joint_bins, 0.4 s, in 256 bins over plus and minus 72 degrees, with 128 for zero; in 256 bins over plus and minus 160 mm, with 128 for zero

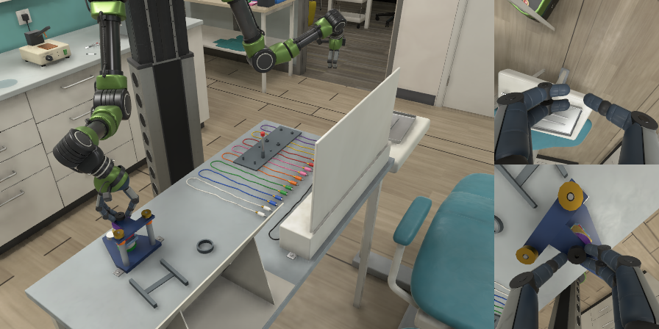R joints 33 22 82 41 -108 90, 541 -441 135, 0 0 -100, -37 -93 0, 24, tips 0 -22 145, 12 20 147, -12 17 146. L joints 74 13 102 -30 -89 -134, 163 708 181, 0 0 -100, -60 80 0, 17, tips 0 18 130, 12 -17 131, -12 -16 130. Torso joints 756. Base. Camera 1532 -634 909, -71 44 -55, 55 84 -3

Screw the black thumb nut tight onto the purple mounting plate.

126 114 148 113 170 191 22 128 136 125 128 121 126 128 122 126 128 128 128 128 128 128 35 128 128 128 128 128 128 128 128 128 128 128 128 128
